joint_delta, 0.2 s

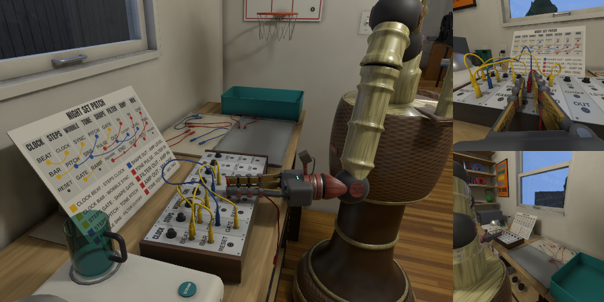R joints -53 31 75 51 -119 77 -21, 619 385 927, 99 -10 -3, -10 -99 2, 17. Torso joints 286. Base. Camera 687 1012 1318, -7 -90 -42, -100 8 0

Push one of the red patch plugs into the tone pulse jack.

R490492505508509505503501 B500500500
